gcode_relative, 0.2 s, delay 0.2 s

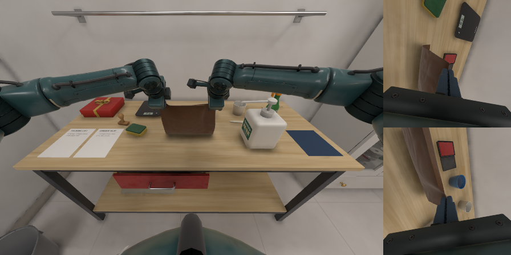R 604 -83 965, 67 0 -74, 74 1 67, 2. L 607 120 964, 67 1 -74, 74 -1 67, 2. Base. Head 0 38. Camera 116 0 1217, 79 0 -62, 0 -100 0

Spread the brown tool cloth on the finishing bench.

T1 G91 G1 X-16.3 Y0.3 Z-11.8 A0.0 B0.0 C0.0 S2.9
T2 G91 G1 X-16.2 Y0.0 Z-12.5 A0.0 B0.0 C0.0 S2.9
